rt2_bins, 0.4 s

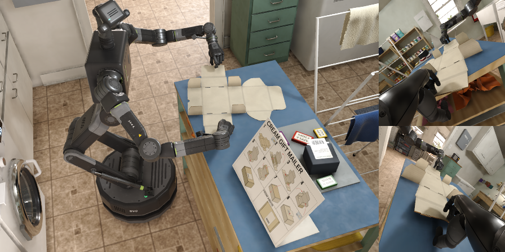R 527 -257 16, 2 34 -94, 27 90 34, 25, tips 16 19 107, 16 75 108, 6 44 75, -10 40 66, -21 39 59. L 525 260 18, 1 -34 -94, -28 90 -33, 25, tips 16 -19 107, 16 -75 108, 6 -44 74, -10 -40 66, -21 -39 60. Base. Camera 402 -1499 1412, -2 68 -73, 100 -2 -4

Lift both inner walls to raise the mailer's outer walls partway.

0 127 132 129 140 127 127 188 128 128 128 128 128 128 128 128 128 128 128 128 128 128 128 128 126 129 116 127 128 190 128 128 128 128 128 128 128 128 128 128 128 128 128 128 128 128 128 128
